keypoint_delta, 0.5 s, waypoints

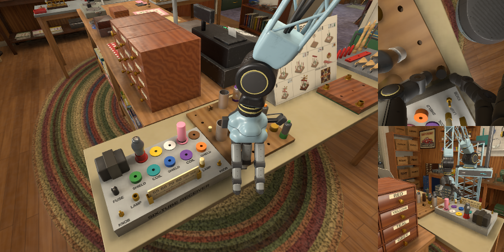R 139 496 401, 0 100 1, -1 1 -100, 34, tips 0 -30 176, 30 122 159, 0 27 178, -30 124 157. Camera 560, -2 68 73, 100 3 0

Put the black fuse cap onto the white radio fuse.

R499523500499500485499500513t500508500i500502498m500492500r500500500
